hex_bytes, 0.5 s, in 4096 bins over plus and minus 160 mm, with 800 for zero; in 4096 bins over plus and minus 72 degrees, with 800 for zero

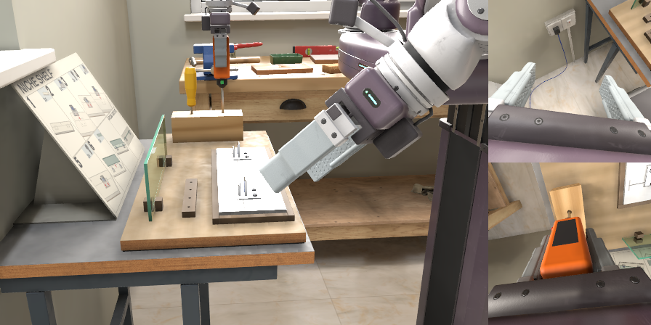R -64 177 1275, -1 100 0, 7 0 -100, 46. L 53 173 456, -69 69 19, 47 24 85, 94. Base. Camera 1190, 0 34 94, 100 1 0

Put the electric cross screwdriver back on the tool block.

8098019378008008009C7800800800800800800000800800800
